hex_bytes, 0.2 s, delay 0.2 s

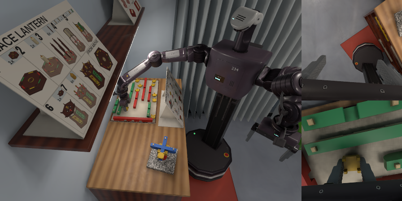R -234 980 930, 0 100 0, 21 0 98, 33. L 418 572 322, 0 100 -1, -71 1 70, 110. Base. Camera 1806, -2 69 72, 100 3 0

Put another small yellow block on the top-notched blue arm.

7F57FB70F800800800FEE800800800800800800000800800800
